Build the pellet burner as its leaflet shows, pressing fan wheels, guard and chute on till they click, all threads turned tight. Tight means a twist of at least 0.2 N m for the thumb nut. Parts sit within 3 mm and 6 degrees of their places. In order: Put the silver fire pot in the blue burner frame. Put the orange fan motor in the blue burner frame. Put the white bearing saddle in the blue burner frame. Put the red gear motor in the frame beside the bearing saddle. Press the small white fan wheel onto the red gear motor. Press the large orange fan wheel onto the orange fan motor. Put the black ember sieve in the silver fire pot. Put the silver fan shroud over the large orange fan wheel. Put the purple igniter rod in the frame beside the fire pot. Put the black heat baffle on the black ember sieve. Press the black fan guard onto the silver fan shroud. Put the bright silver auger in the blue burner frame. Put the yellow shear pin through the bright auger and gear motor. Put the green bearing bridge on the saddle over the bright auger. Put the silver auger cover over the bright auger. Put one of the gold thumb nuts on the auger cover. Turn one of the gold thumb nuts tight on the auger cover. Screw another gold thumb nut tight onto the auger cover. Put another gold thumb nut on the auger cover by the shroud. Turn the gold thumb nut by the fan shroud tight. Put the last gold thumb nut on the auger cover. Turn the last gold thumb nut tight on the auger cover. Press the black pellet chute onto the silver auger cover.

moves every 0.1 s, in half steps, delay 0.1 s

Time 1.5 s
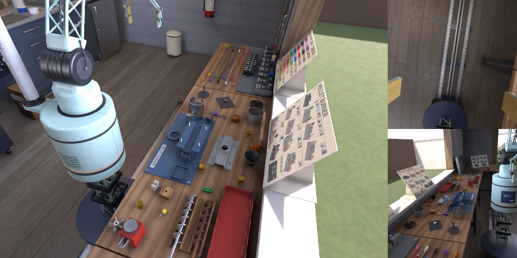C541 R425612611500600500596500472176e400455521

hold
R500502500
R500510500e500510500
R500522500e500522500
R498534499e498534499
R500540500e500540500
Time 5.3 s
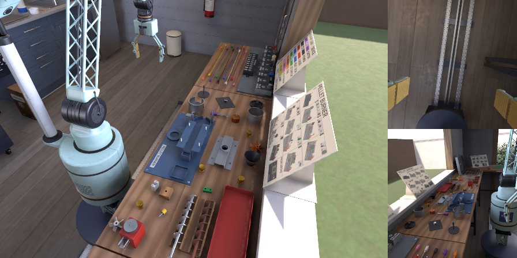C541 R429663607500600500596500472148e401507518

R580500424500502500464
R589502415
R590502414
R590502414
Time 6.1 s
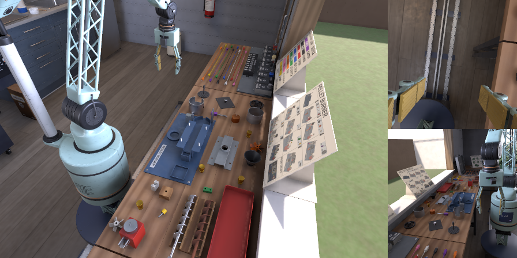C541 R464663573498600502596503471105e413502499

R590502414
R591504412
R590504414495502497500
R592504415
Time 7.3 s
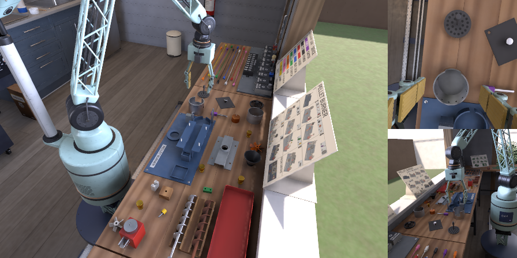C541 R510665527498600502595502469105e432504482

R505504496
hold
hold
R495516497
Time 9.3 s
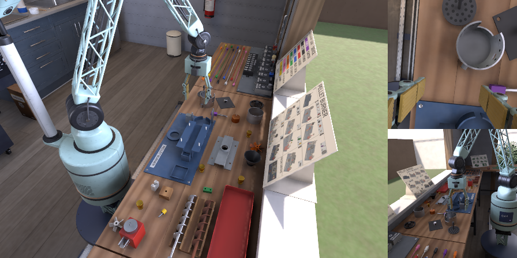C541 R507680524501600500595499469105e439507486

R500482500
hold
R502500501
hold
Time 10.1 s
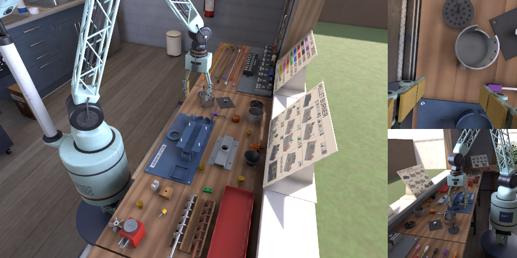C541 R508675525500600500595500468105e436506485

R533496537500522500500
R545508552499528502500
R550510555500532500500
R546512553500530500500
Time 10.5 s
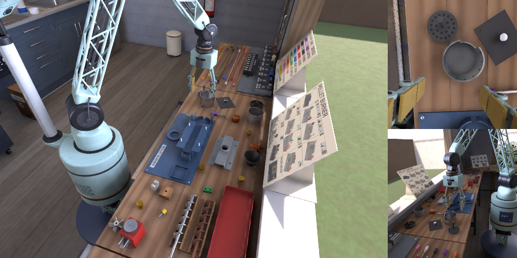C541 R515674533499600499588500452105e441508488

R539510543501526498500
R528512531502518497500
R517512521502512497500
R509506511
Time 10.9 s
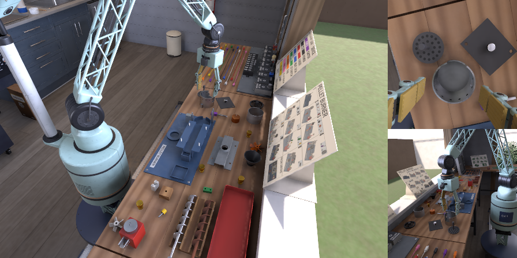C541 R523677541499600499578500438105e448513495

hold
R499500497503500499500
hold
hold
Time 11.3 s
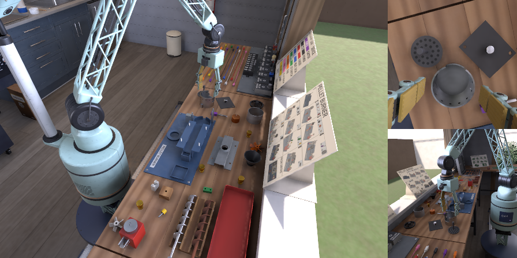C541 R524677542500600500577500437105e449514496

R500514500
R502528501500498500500
R502536501
R500528500
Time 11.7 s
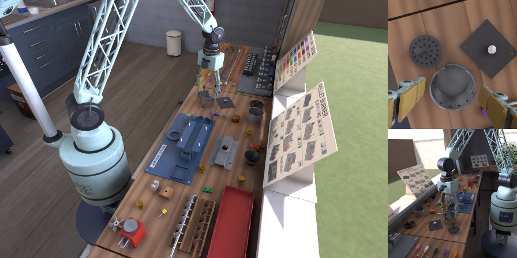C541 R524681542499600500578500437105e451515497

R500516500
hold
hold
R500500500500500500460
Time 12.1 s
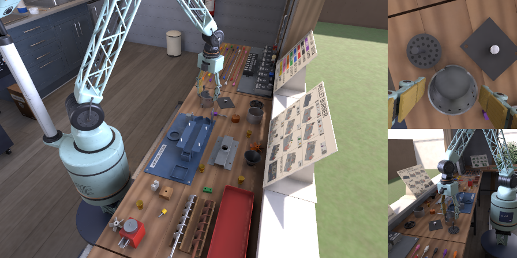C541 R524684542500600500578500437105e453516498

R500500500500500500460
R500500500500500500460
R500498500500500500460
R500500500500500500460
R500500500500500500490
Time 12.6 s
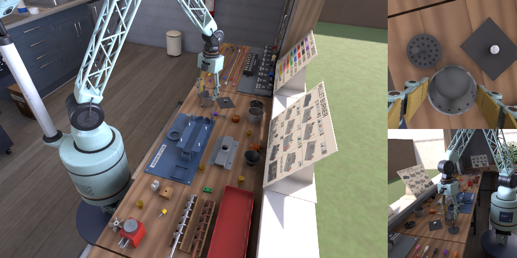C541 R524684542499600500578500437089e453516498

R500498500500500500490
R499484497500504500490
R498468492500512500500
R496460481500530500500
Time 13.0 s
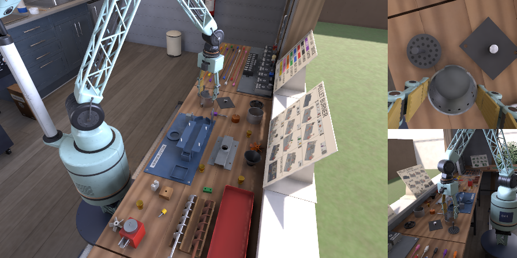C541 R524682542499600500576500436089e452516497

R497462469500546500500
R494464455500564500500
R493458447500578500500
R490458443497586501500
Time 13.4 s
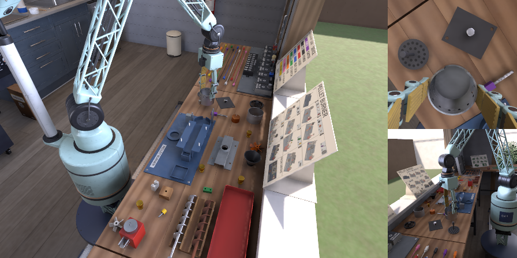C541 R523675534500600501547501411089e447512491

R492456441497588501500
R493456439497588501500
R492456441499588502500
R493456442499588502500
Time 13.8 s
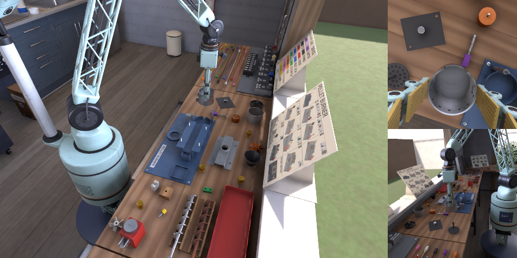C541 R521666522501600501483501401089e439506482

R492456441498588503500
R492456441496588502500
R492458441497588501500
R493468442497586501500
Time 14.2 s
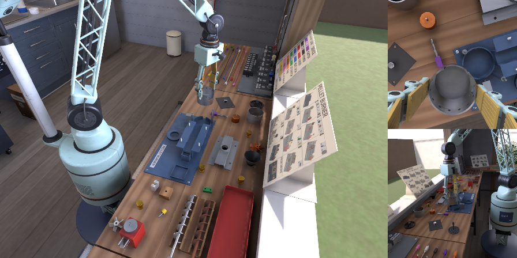C541 R519657510500600501427501432089e432502474

R493480442499584502500
R493492447499580502500
R491496448497576501500
R493498457497566501500
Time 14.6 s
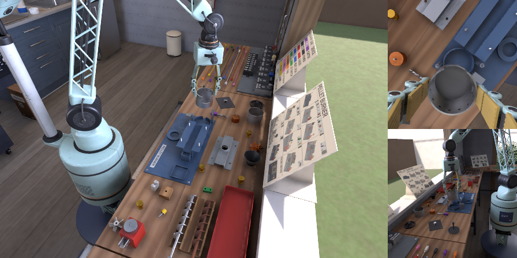C541 R517654498500600501401500486089e426500468

R494500462497556501500
R496508473497542501500
R498518482497528501500
R500544490499516502500
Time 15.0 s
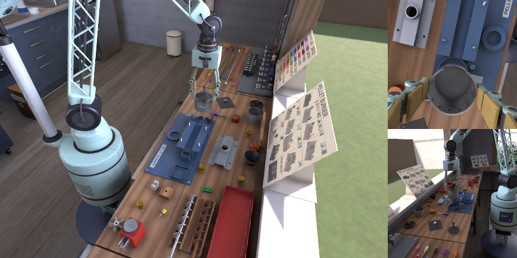C541 R516655491500600500403500524089e424499466

R499568494
R501578498
R500570500
R500554500499500497500
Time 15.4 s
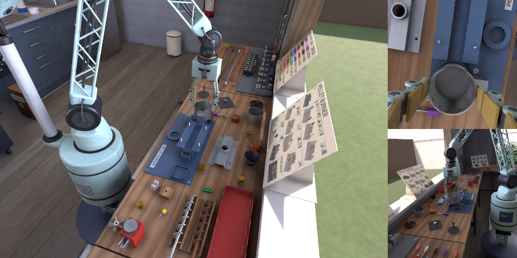C541 R516669490499600500404499529089e433502467

R499536502
R497516501
hold
hold
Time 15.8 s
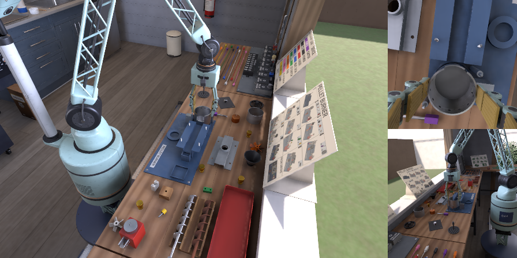C541 R516676490500600500404500529089e439504469

hold
R501502498
R503506499
R503508499
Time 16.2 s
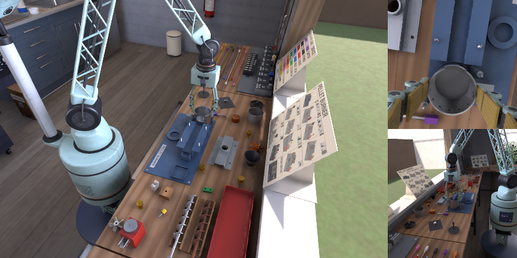C541 R516677490500600500404500529089e439504469

R500506500
hold
hold
hold
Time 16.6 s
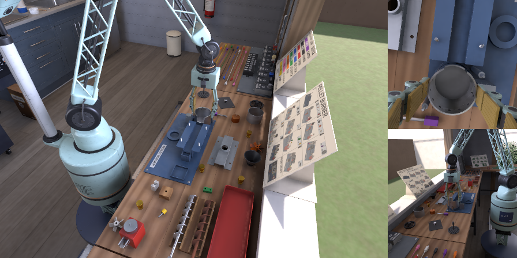C541 R516678490500600500404500529089e440505470

hold
R500504500
R500512500
R500516500
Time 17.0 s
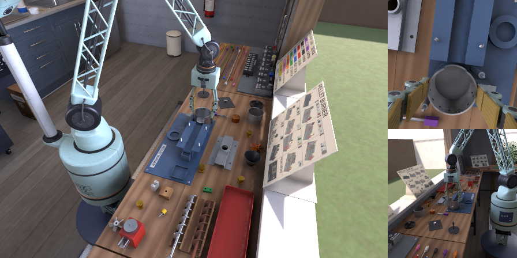C541 R516679490500600500404500529089e441505470

R500514500
R500514500
R500512500
R500506500
